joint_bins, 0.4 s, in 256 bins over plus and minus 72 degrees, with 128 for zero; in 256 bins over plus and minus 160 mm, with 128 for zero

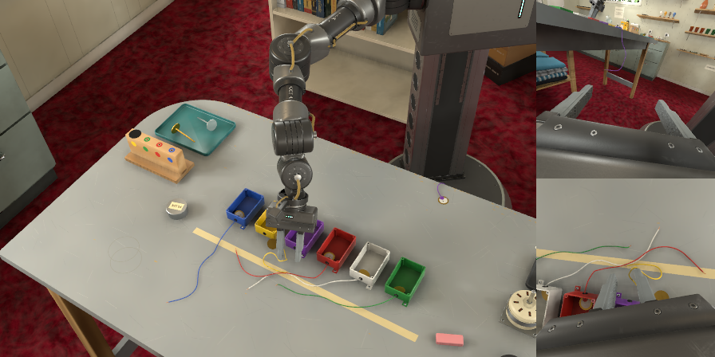R joints 89 54 -98 58 -55 -7 -69, 675 -601 889, 45 -15 -88, -30 -95 0, 31. L joints 52 38 -98 69 -9 60 -143, 474 138 744, -14 -98 -13, -99 14 -3, 110. Torso joints 698. Camera 1514 -609 2062, -68 -2 -73, 7 99 -8

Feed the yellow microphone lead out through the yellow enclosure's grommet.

130 128 128 129 126 128 128 76 128 128 128 128 128 128 128 255 128
